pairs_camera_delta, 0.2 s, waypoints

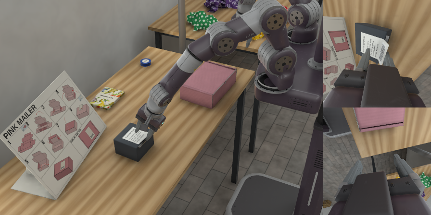R 365 -321 1890, -7 75 65, -86 -38 34, 94. L -69 96 1495, -30 62 72, 80 57 -15, 40. Base. Camera 1076, -5 -80 -60

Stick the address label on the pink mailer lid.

R: position x=+0 y=+0 z=+0 | L: position x=+6 y=+4 z=-1 rotation rx=+0.0 ry=+0.0 rz=-0.1 grip=-13 | base forward=+0 left=+0 turn_left=+0.0
